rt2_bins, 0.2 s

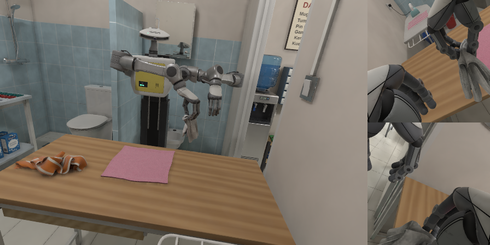R 598 348 1017, 0 0 -100, 36 93 0, 8, tips 17 40 133, 24 65 135, 6 65 135, -11 59 132. L 494 455 1024, 1 0 -100, -99 -14 -1, 32, tips 15 -27 134, 25 -75 135, 6 -75 136, -11 -76 131. Base. Camera 1542 387 1322, -94 -7 -34, -11 99 10

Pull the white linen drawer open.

0 128 128 128 128 128 128 255 128 128 128 128 128 128 128 128 128 128 128 128 128 128 128 128 128 128 178 128 128 128 128 128 128 128 128 128 128 128 128 128 128 128
